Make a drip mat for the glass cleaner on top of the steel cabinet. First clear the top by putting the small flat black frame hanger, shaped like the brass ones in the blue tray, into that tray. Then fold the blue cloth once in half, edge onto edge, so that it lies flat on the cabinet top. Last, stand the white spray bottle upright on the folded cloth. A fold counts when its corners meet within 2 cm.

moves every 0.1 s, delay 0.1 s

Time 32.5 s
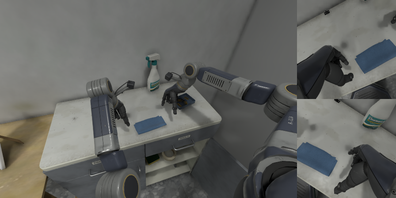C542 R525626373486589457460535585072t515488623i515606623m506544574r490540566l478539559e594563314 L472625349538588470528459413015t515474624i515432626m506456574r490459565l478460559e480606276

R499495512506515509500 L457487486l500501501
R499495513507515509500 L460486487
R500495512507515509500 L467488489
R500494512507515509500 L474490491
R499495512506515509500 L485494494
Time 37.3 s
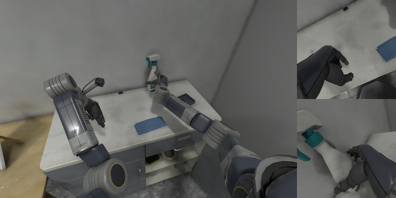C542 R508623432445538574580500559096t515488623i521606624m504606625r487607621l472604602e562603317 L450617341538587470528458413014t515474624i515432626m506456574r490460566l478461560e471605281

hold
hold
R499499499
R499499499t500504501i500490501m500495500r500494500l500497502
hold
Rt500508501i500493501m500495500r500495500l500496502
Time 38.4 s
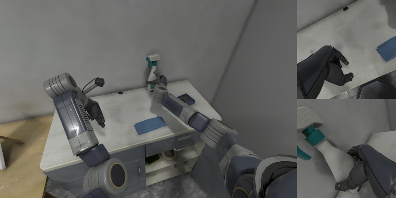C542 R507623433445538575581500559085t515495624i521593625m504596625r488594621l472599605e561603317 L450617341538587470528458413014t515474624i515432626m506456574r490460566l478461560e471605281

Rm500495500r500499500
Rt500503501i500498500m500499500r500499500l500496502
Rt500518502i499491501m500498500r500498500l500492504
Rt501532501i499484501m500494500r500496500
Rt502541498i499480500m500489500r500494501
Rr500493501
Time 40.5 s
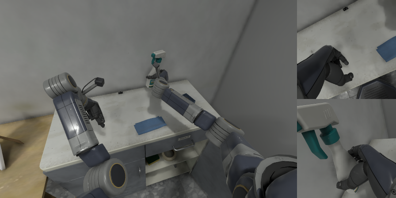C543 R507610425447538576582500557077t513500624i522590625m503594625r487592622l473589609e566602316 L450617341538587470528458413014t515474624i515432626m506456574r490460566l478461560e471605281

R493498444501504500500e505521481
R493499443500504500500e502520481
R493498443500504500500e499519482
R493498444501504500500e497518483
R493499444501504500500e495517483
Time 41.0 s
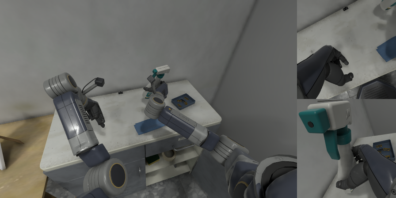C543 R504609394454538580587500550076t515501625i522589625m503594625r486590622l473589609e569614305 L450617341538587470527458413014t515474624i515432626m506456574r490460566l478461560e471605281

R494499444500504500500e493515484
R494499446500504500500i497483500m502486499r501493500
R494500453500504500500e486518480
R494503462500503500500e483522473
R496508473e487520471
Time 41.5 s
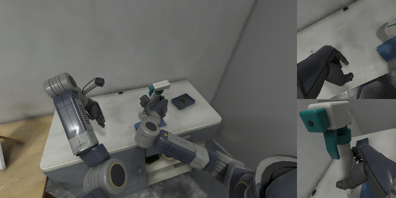C542 R502610366460538583590500543076t515501625i521589626m503594625r486590622l473589609e565624295 L449617342538587470528458413014t515474624i515432626m506456574r490460566l478461560e471605281

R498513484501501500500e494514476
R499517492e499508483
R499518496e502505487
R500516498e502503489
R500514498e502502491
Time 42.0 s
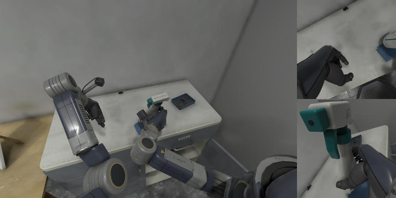C542 R501618359462537584591500542076t515501625i521588626m503594625r486590622l473589609e563631283 L449617342538587470528458413014t515474624i515432626m506456574r490460566l478461560e471605281

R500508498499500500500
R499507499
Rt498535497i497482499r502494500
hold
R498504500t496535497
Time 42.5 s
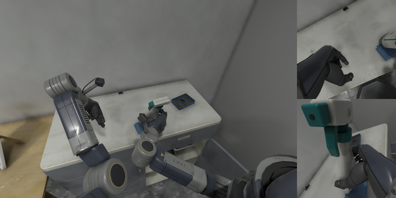C542 R502620359462536585591499541076t519501625i522589626m504594625r487589622l473589609e563631281 L449617342538587470527458413014t515474624i515432626m506456574r490460566l478461560e471605282

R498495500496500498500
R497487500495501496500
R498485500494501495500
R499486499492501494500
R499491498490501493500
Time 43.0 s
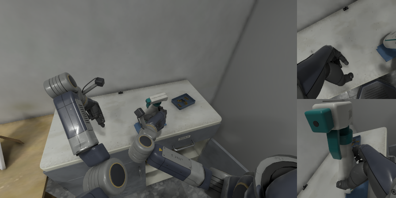C543 R501617359465544583591497540075t514501625i521589626m503594625r487590622l473589609e561630286 L449617342538587470528458414014t515474624i515432626m506456574r490460566l478461560e471605281

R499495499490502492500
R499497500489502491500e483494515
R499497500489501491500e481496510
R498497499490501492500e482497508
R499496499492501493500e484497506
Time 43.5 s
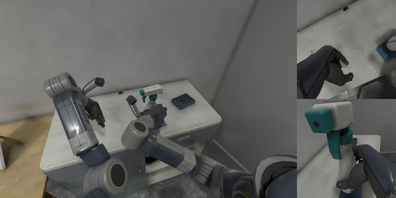C542 R501616359475565572592491539075t514501625i521589626m503594625r487590622l473589609e553626295 L450617341538587470528458413014t515474624i515432626m506456574r490460566l478461560e471605281

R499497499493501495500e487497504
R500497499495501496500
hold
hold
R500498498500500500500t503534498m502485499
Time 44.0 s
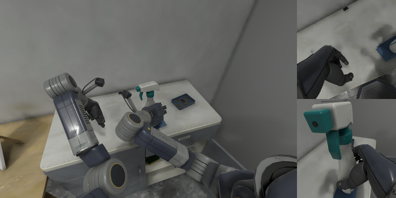C542 R501616359483574565591487539076t514501625i521589626m503594625r487590622l473589609e547625297 L450617342538587470527458413014t515474624i515432626m506456574r490460566l478461560e471605281

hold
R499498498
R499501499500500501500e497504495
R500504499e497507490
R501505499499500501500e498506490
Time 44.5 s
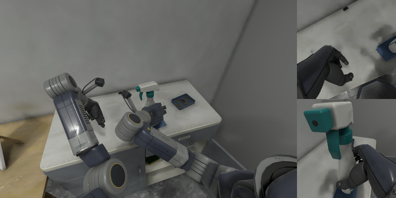C542 R501617359483574565591488539076t515501625i521588626m503594626r487590622l473589609e546625296 L450617342538587470527458413014t515474624i515432626m506456574r490460566l478461560e471605281

R501504499e498504493
R500501498500500501500
hold
hold
hold
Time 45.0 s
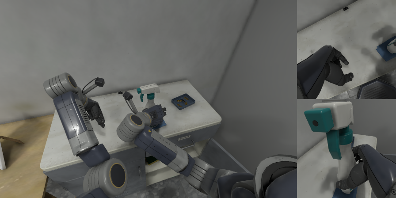C542 R501619359481574564592490539076t515501625i521588626m503594626r487590622l473589609e546628293 L450617342538587470527458413014t515474624i515432626m506456574r490460566l478461560e471605281

R500500499
R500502499
hold
hold
R500500498
R500501498
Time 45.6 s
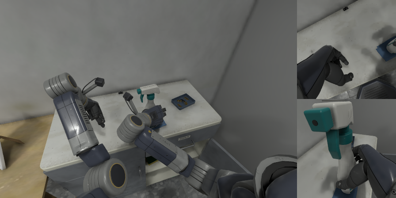C542 R501620359481574564592490539076t515501625i521588626m503594626r487590622l473589609e546628292 L450617342538587470527458413014t515474624i515432626m506456574r490460566l478461560e471605281

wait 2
Rt500535497i498483499m502486499r501494500
hold
R500502499t500527500i498487500m502490500r501496500
R500501499t500509501i499496500m501496500r500498500
R500500499t500499500i500501500m500501500r500501500l500501500
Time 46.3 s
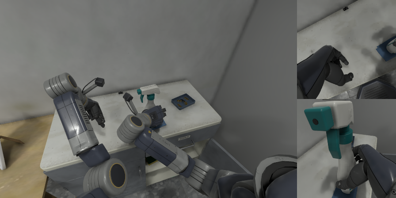C542 R501621359481574565592489539076t516501625i521589626m504594626r487590622l473589609e546628292 L450617342538587470527458413014t515474624i515432626m506456574r490460566l478461560e471605281

Rt500498500i500502500m500502500r500502500l500502499
Rt500497500i499503500m500503500r500504500l500503499
Rt500497500i499504500m500504500r500504500l500505498
R500499499t500491499i500511500m500510500r500513500l499515493
Rt499492499r501510500
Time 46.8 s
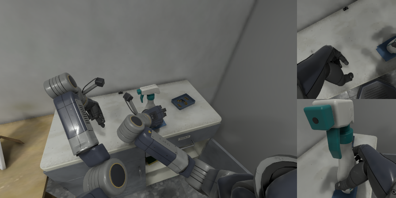C542 R501621359481574564592489539085t516496625i521593626m504598626r487594622l473591608e546628292 L450617342538587470527458413014t515474624i515432626m506456574r490460566l478461560e471605281

R500498498i500508498r501508500
R502496494r500504500e498503496
R505493489e496506489
R508491483e496507486
R510488479e496507484
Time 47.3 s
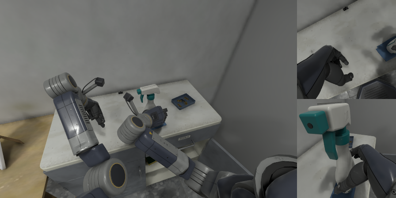C542 R502619357481574564592490539096t515488623i521602626m504606626r487607622l472603603e545629289 L450617342538587470527458413014t515474624i515432626m506456574r490460566l478461560e471605281

R512485474e495507483
R513483470e491508478
R514482468e485509471
R515482468e483508468
R513484472e484505471
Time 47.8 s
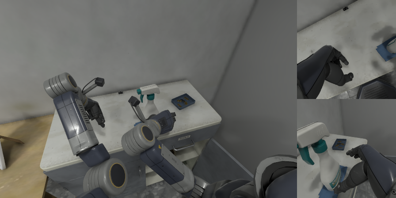C542 R509611343481574564592490539096t515488623i521602626m504606626r487607622l472603603e541634277 L450617342538587470527458413014t515474624i515432626m506456574r490460566l478461560e471605282

R511488478e487503477
R506493487e493501488
Re497500497
hold
hold
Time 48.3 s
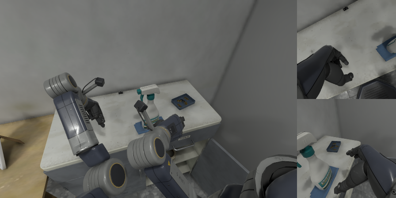C542 R514606334481574564592490539096t515488623i521602626m504606626r487607622l472603603e536636268 L449617342538587470527458413014t515474624i515432626m506456574r490460566l478461560e471605282

hold
hold
hold
hold
hold
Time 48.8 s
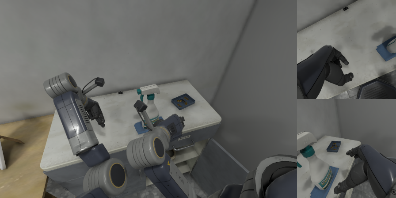C542 R514606334481574564592490539096t515488623i521602626m504606626r487607622l472603603e536636268 L450617342538587470527458413014t515474624i515432626m506456574r490460566l478461560e471605282

hold
hold
hold
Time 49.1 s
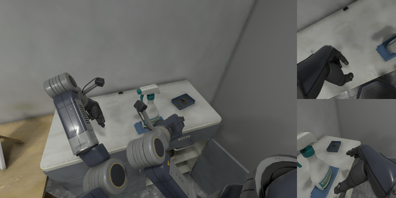C542 R514606334481574564592490539096t515488623i521602626m504606626r487607622l472603603e536636268 L450617342538587470527458413014t515474624i515432626m506456574r490460566l478461560e471605282

hold
hold
hold
hold
hold
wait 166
done
